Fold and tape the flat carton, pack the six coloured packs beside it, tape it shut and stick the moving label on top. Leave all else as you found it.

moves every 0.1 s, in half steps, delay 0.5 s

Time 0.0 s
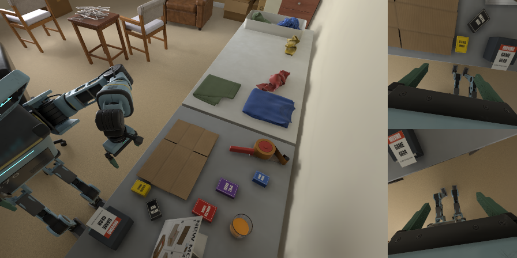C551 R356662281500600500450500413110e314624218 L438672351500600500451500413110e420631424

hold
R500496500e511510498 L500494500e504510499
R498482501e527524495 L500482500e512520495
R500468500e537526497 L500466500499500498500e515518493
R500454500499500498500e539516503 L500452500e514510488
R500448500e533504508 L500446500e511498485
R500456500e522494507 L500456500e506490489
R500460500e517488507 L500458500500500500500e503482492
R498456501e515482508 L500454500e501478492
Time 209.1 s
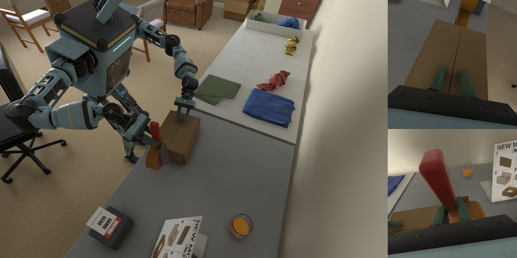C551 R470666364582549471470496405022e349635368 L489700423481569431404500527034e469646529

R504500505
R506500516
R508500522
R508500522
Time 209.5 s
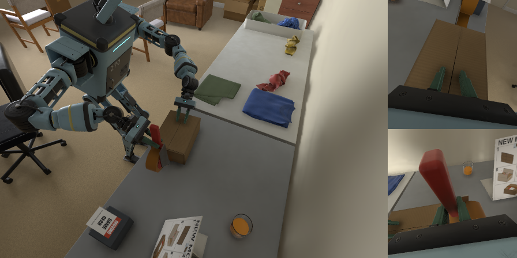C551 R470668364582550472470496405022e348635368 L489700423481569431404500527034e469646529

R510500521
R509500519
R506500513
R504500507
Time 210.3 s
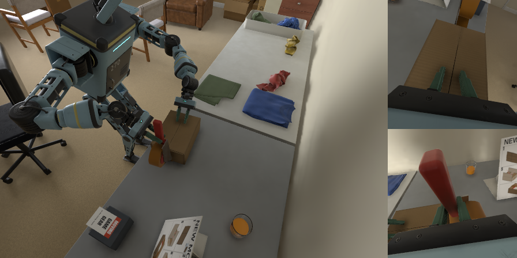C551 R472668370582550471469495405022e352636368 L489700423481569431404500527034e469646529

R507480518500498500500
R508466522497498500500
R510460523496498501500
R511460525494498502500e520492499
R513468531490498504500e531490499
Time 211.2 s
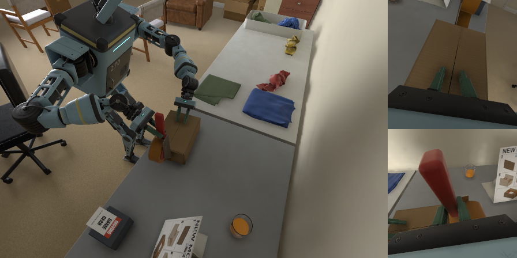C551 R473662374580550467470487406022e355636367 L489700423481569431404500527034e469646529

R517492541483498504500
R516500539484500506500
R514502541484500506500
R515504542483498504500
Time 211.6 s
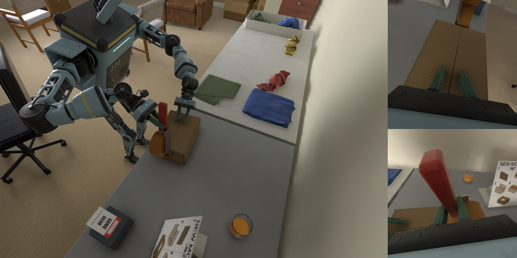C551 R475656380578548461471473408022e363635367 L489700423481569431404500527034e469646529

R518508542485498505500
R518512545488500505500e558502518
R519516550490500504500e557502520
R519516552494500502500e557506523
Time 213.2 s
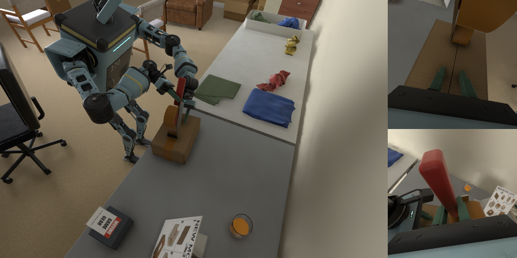C551 R488657421573538443476436427022e410638384 L489700423481569431404500527034e469646529

L483488523496470498500e524432540
L474500522494466500500e511408522
L481502521494472502500e500416506
L489504512497486503500e501472507
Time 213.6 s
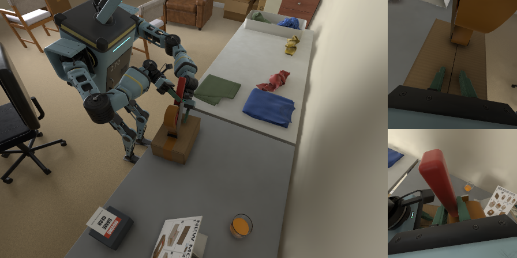C551 R488657421573538444476437426022e410638384 L488700424481570431404500527034e470645531

Le506520513
L503502500e510540518
Le509546519
L500500500e507552520
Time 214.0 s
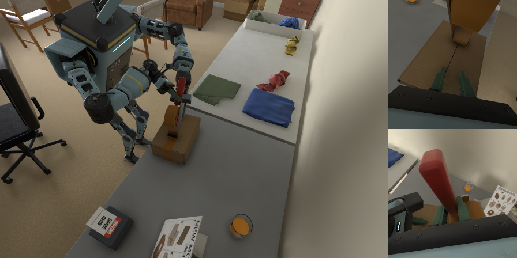C551 R488657421573538444476437426022e410638384 L485696429496568427400502507031e475631539

Le503552516
L502502499e500558516
Le498560513
L503502500e495560512
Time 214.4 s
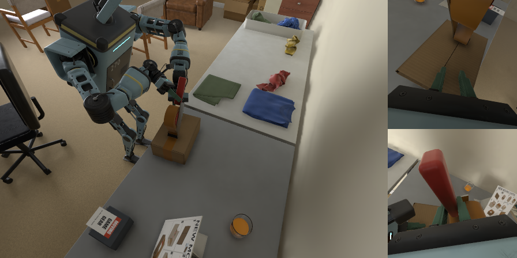C551 R488657421573538444476437426022e410638384 L484696430500567425400501501031e476630541

L503500500e489560509
L502498499e487560506
L502500499e483560502
Le480560499
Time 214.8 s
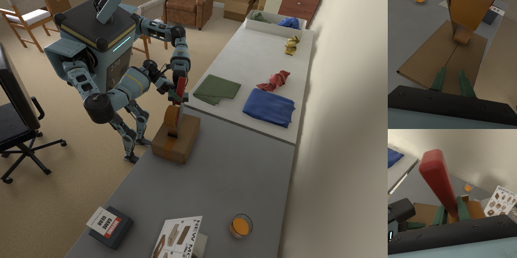C551 R488657421573538444476437426022e410638384 L484696430500567426400501501031e477641545

L502500499499498498500e476556497
L502502499e474556494
L502498499e470554489
L497502505498490501500e470554499
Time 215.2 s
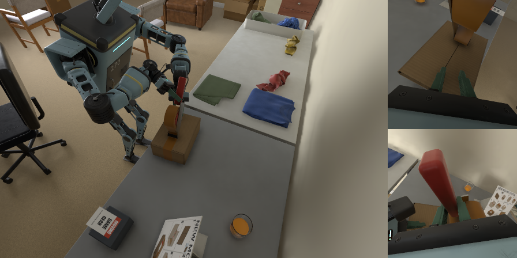C551 R488657421573538444476437426022e410638384 L484696430500567426400501501031e475654547

L483500520493470501500
L474500531489452499500
L478500530480444496500
L487500519472446489500
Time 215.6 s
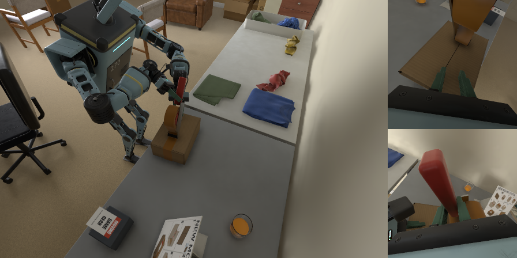C551 R488657421573538444476437426022e410638384 L484696430500567426400501501031e470667546

L496502511466450485500e433578511
L502502506463454482500e422576501
L505506503465462480500
L506514500470472481500
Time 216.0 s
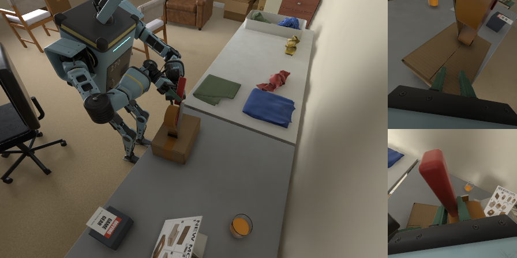C551 R488657421573538444476437426022e410638384 L481696434515564424402501481031e464678550

L506524500478486484500
L506532498485498489500
L504526499492502494500
hold
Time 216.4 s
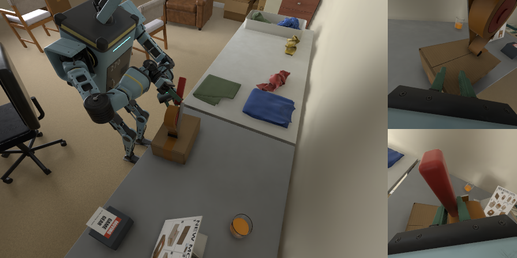C551 R488657421573538444476437426022e410638384 L479696437549542424416501446031e451695553

hold
hold
R510512523503500500500
R518514548501500502500
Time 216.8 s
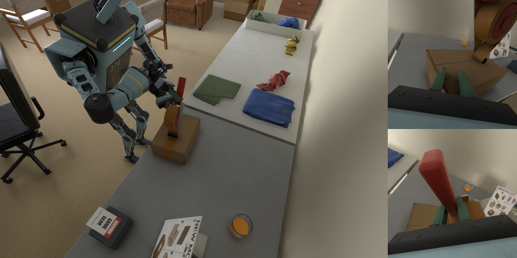C551 R488657421573538444476437426022e410638384 L480700437562522424423500437031e438704553

R524514561500500503500e552504545 L503520500504500505500
R524514561501500502500e550502549
R523514560500500500500e546504550
R523514560500500500500e543506550
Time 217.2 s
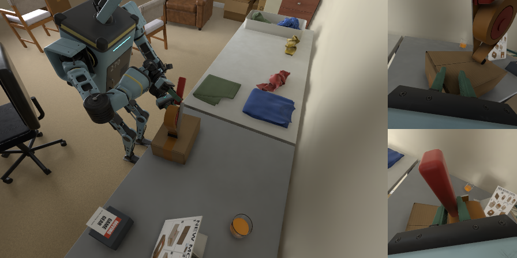C551 R488657421573538444476437426022e410638384 L480700437562518423422500437031e437704554

R523514560500500500500e540508553
R522514563500500503500e540508555
R524512561501500502500e536508556
R523512560500500500500e533508556
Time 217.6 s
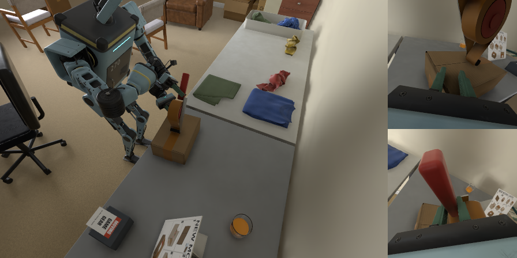C551 R492658432572537442478433430022e420639393 L480700437562518423422500437031e437704554

R523512560500500500500e528506557
R523512560498500501500e527502559
R523512557498500501500e524494558
R519512552497500503500e520492554
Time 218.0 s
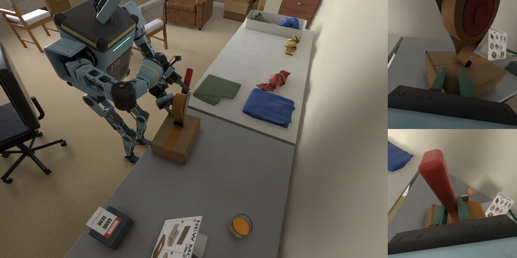C551 R496660446572535440478429433022e430639406 L480700437562518423422500437031e437704554

R516512547497498503500e516492549
R516512539496498501500e514496546
R516510537496500501500e511500543
R514510538494500502500e510502545
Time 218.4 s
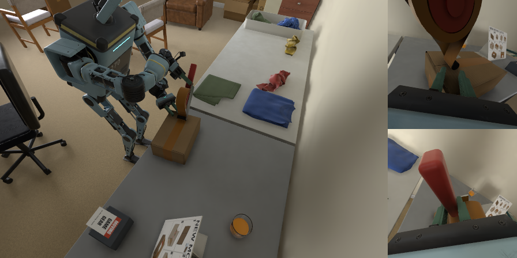C551 R500661459571533438479426437022e437639419 L480700437562518423422500437031e437704554

R512512532494500502500e508504540
R511510525491500502500
R509510519489500502500
R507512518489500502500
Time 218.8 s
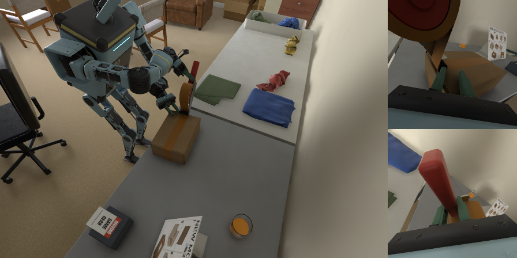C551 R503663469571531436481421441022e441637431 L480700437562518423422500437031e437704554

R505518509490500504500
R502520499490500504500
R499516493490500504500
R496514490493500504500
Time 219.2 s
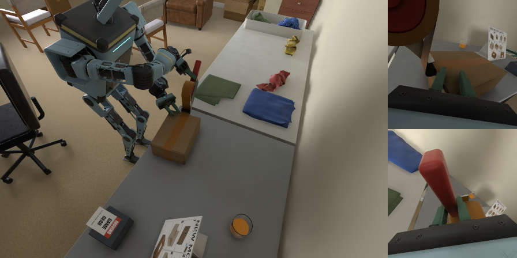C551 R506666476570529435482419444022e442638439 L480700437562518423422500437031e437705554

R496516490494500502500
R497526484
R498528483
R498530486
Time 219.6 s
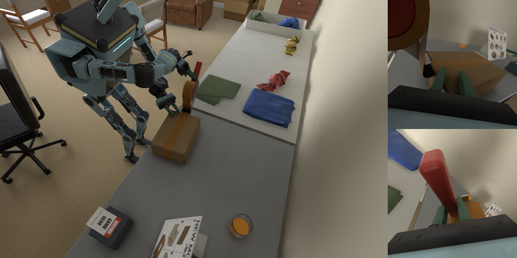C551 R507669479570526433484415450022e443640443 L480700437562518423422500437031e437705554

R500530487
R501530489
R501528489e498508504
R498526489e498506504
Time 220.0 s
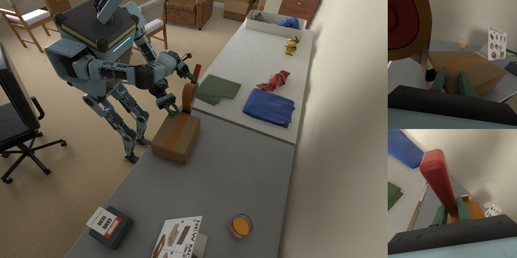C551 R506673478570526434484415450022e442642443 L480700437561518423422500438031e437705554

R498516489e498504501
hold
hold
hold
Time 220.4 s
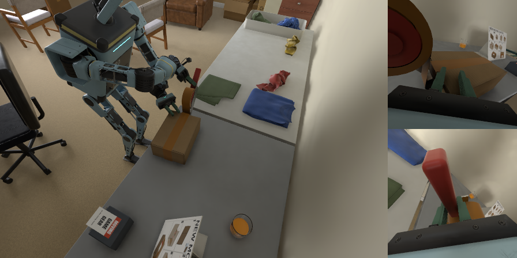C551 R506680477570526434484415450022e442646443 L480700437561518423422500438031e437705554

R495482473507502499500
R489464454523502493500
R486456444529500491500
R484460445528500489500
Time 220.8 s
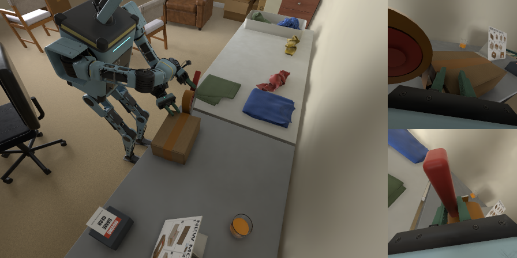C551 R506683477570526434484415450023e442648443 L480700437561518423422500438031e437704554

R486464444528502489500e477486422
R487468448526502491500e475488429
R491480463513502494500e482492455
hold
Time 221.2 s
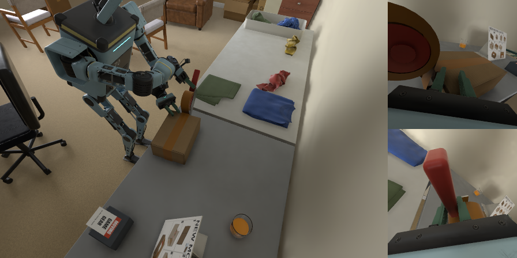C551 R504679472571533438481424438023e441646436 L480700437561518423422500438031e437704554

hold
R501504489493500504500
hold
hold
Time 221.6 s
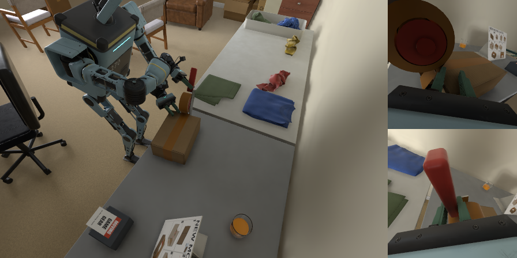C551 R501671462574541447475444421023e436644419 L480700437561518423422500438031e437704554

R507494508
R511480525494502502500 L501518502
R514460541498500501500 L494506505
R514444544 L482490513504500505507e508498509
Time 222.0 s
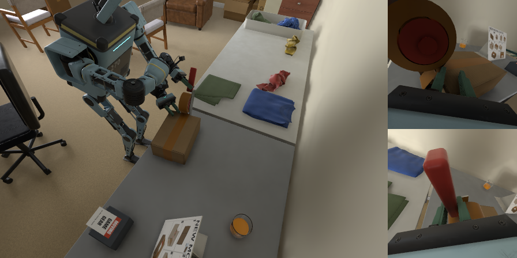C551 R501671462575541448475445420023e435644417 L480700437561518423422500438031e437704554

R513432536 L461476523e502504517
R507430526499500498500 L442468534501500502523e487510522
R500436513 L424484544e469520532
R500448500497498500500 L419496547500500500508e459524535
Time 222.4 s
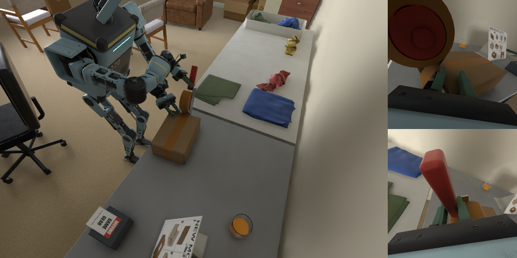C551 R502668465574541447475443422022e437644420 L480700437562519424422500437031e437704554

R500476476489488509500 L438500535
R502496451479476518500e476478433 L461494523
R501520428471466525500e464482412 L481492509
R499530416468462530500e452484402 L493488501
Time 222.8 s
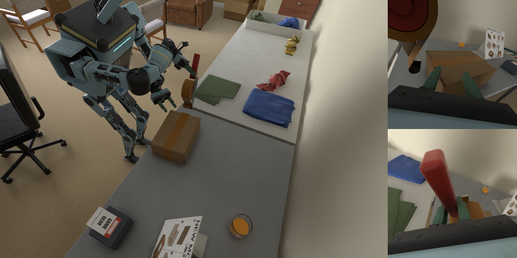C551 R505654472574541447475444421022e440637427 L470695443561521424422500437055e436706558

R498538415465460533500e446488407 L499484498
R498536415465460533500e442486415 L500484500
R498536415465460533500e438486419 L500484500
R496536413465460533500e438484432 L500484500
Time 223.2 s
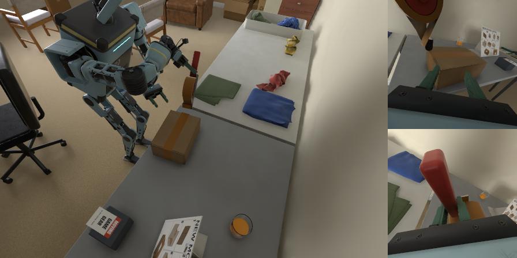C551 R505650465577543452490434425022e438632421 L458694451561521424422500437060e430710564

R495536415464460531500 L500484500
R496534413464460531500 L500484500
R495538412464460531500 L498486501
R495534412464460531500 L500482500
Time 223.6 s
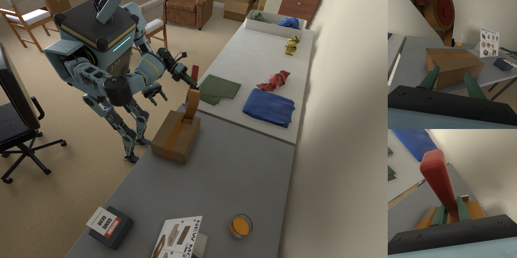C551 R505659447578551465528421446022e426629400 L458690450561521424422500437060e430709563

R494536413464460531500 L500484500
R494534413462460530500e466486479 L500486500
R494534410462460530500e474486485 L498484501
R494534410462460530500e485492492 L498484501
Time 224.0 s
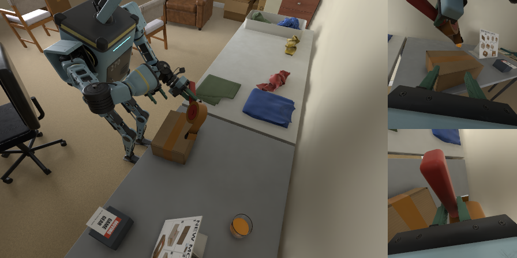C551 R505667428574562475559422481022e413626386 L458687450561521424422500437060e431708561

R494532410462460530500e490496495 L500482500
R494534407461460531500e496498498 L501484502
R494534407462460530500e505496503 L500484500
R494534410462460530500 L500486500
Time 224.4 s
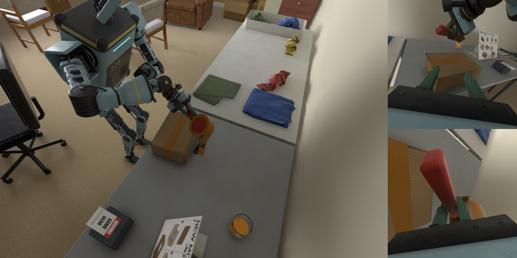C551 R504676409565573480576438521022e403624380 L458684450561521424422500437060e432708560

R494532407462458530500 L500484500
R493530416465462527500 L498486501
R495516446478476517500 L498490501
R498504483
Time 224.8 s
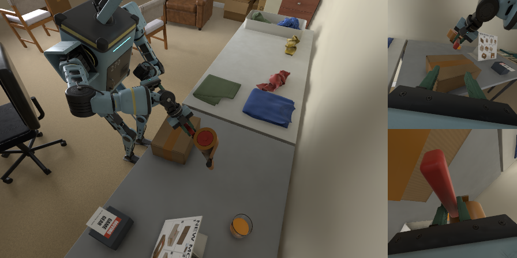C551 R503684389552582479575467557022e401623379 L458680450561521424422500437060e433707558

R500496500
R501496502499500496500
hold
R500498500
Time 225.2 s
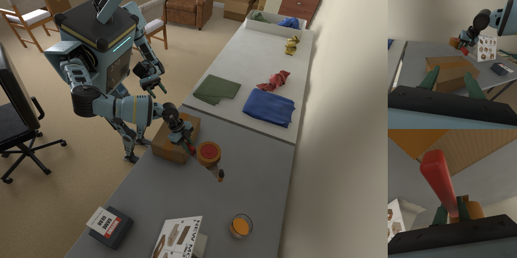C551 R502691371541587472558499581022e404625380 L458677450561521424422500437060e434706556

hold
hold
R500496503
hold
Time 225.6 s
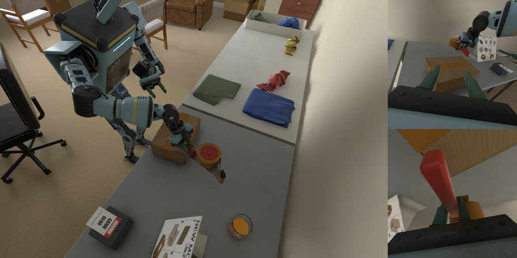C551 R502691370540587471557500582022e404625380 L458676450561521424422500437060e434706556

R498496501
hold
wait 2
B501499501
B502495506
